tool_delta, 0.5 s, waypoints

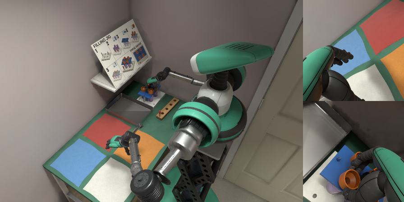R 10 1149 1287, -1 100 -1, -92 0 38, 33, tips 15 22 124, 24 70 125, 6 70 125, -10 43 55, -22 42 51. L -165 1069 704, 1 100 0, 86 0 -51, 96, tips 15 12 123, 21 -106 124, 4 -106 125, -13 -107 122, -28 -104 102. Base. Camera 1273, 1 70 71, 100 -1 0

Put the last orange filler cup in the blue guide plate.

R500500507500500500485t501510498i500494499m500497499r499500500l500500500 L500500500 B500500500
